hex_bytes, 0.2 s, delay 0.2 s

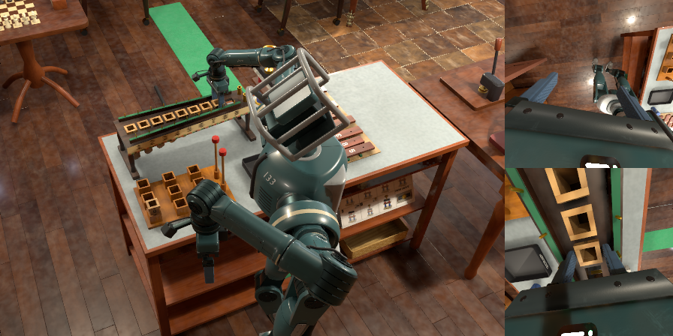R -107 1399 1748, 0 100 -1, -45 1 89, 50. L -78 1066 756, 0 100 0, -9 0 100, 110. Base. Camera 1577, 2 71 70, 100 -2 0

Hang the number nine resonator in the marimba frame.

8037FE7018008008007CC800800800800800800000800800800
